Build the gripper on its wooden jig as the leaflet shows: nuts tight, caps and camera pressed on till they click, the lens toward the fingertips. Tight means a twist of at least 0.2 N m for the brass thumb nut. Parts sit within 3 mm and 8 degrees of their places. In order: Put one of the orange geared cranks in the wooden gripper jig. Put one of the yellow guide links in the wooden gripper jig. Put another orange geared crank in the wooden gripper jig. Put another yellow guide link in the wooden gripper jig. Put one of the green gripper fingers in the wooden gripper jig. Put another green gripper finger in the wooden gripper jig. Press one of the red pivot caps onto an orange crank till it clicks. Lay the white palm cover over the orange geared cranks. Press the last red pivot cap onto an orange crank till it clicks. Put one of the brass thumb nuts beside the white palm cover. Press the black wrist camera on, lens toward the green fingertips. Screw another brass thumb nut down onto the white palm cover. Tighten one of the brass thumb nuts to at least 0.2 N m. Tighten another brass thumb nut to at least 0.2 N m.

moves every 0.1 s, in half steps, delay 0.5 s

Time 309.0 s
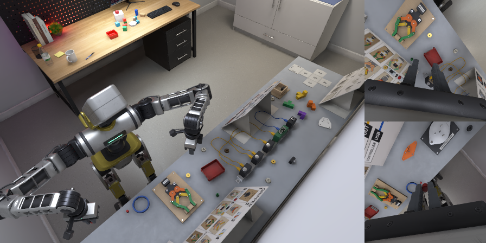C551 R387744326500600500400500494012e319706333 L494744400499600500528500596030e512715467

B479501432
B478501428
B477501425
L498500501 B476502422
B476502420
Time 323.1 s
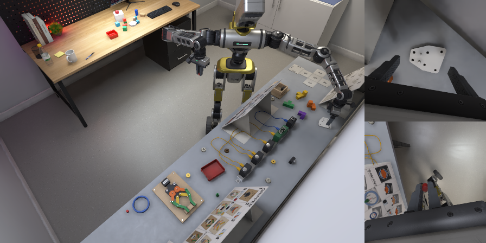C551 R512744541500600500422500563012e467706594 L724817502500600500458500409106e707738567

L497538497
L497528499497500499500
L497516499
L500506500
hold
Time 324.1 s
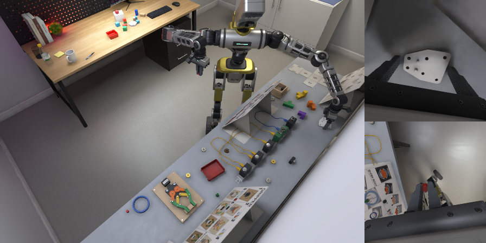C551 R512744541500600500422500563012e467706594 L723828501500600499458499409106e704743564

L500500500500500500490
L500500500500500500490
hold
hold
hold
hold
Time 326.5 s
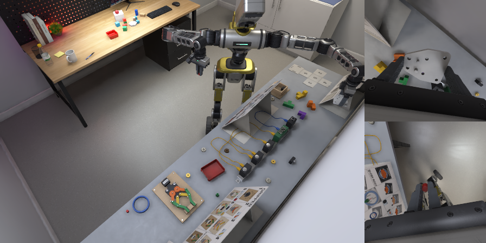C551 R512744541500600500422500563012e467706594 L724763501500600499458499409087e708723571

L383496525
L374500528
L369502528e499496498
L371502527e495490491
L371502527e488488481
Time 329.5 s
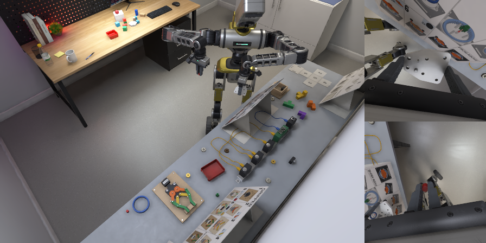C551 R512744541500600500422500563012e467706594 L580778533500600500458500409087e651714533

B499500497
B497500490
B495500479
B492500467
R499500503 B489500457
B486501448
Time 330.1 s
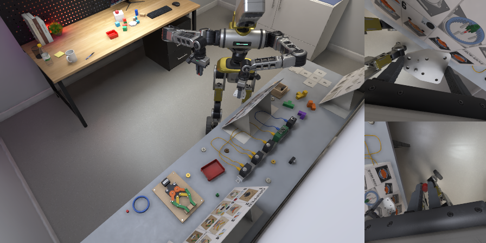C551 R512744541500600500422500563012e467706595 L580781533500600500458500409087e651715532

R499500503 L499498503 B484501440
B483501433
R498500501 B482501427
B481502423
L500500500 B480502421
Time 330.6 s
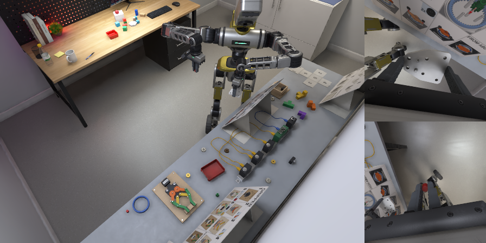C551 R503744557500600500432500573012e465706616 L569781540500600500446500416087e639715530

B480501421
B480501422
B481501425
B482501430
B484501436
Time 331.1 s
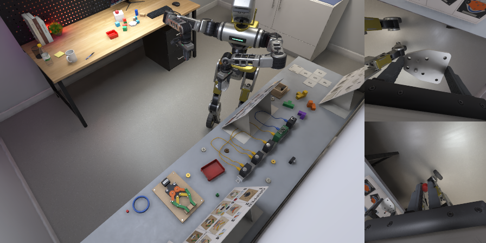C551 R490744593500600500454500589012e470706660 L549780559500600500425500433087e614715529

B486501443
B488501451
B490501461
B492500472
R501500497 L501500497 B495500483
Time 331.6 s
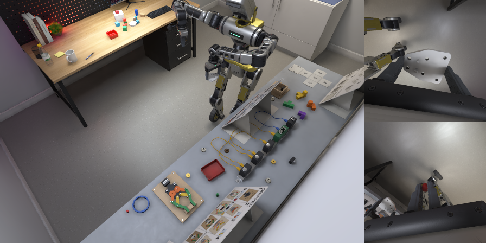C551 R488744631500600500480500598012e487706701 L535780582500600500410500456087e590715536

R500500496 L501500497
B503500499
R499500498 B509500500
B514500500
B519500500
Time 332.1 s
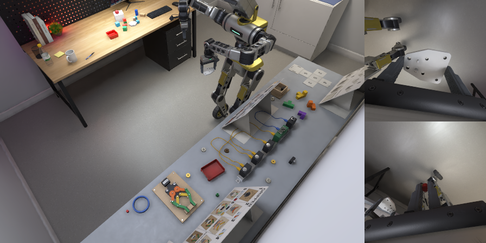C551 R491744648500600500493500600012e499706719 L531780594500600500405500468087e579715541

B525500500
B530500500
B535500500
B540500500
B544500500
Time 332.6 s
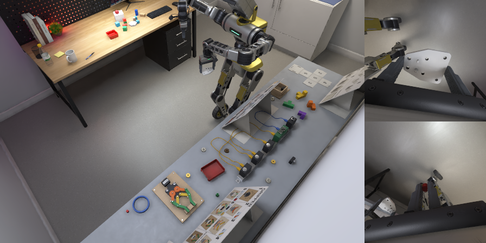C551 R487744646500600500493500600012e494706715 L527780591500600500405500469087e575715538

B548500500
B552500500
B557500500
B560500500
B563500500
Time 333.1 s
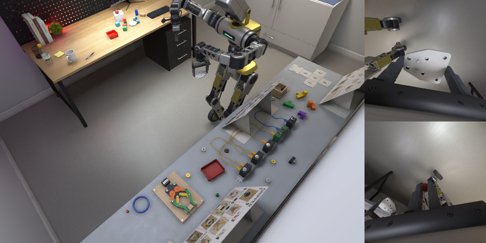C551 R473744636500600500493500600012e478706704 L513780581500600500405500469087e559715527

B566500500
B568500501
B570500501
B572500500
B574500500
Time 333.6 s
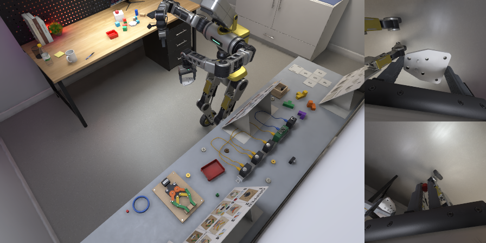C551 R445744616500600500493500600012e453706686 L485780561500600500405500469087e534715509

B574500500
B574500500
B574500500
B575500501
B574500501
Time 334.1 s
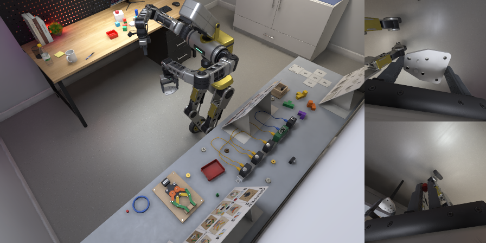C551 R417744596500600500493500600012e422706663 L457780541500600500405500468087e502715486

B572500500
B570500500
B569500500
B567500500
B564500500
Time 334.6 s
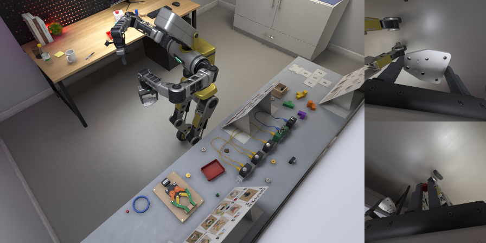C551 R384744572500600500493500600012e388706640 L424780518500600500405500468087e470715463

B560500500
B557500500
B553500500
B549500501
B545500501
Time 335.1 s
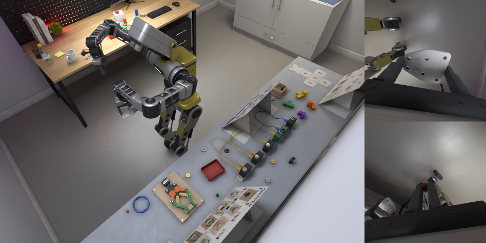C551 R351744548500600500493500600012e359706618 L391781494500600500405500468087e440715441

B541500500
B536500500
B531500500
B526500500
B520500500
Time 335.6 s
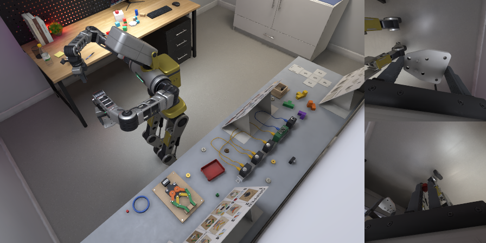C551 R330744533500600500493500600012e336706602 L370780479500600500405500468087e417715425

B515500500
B509500500
hold
B501500503
B502500509
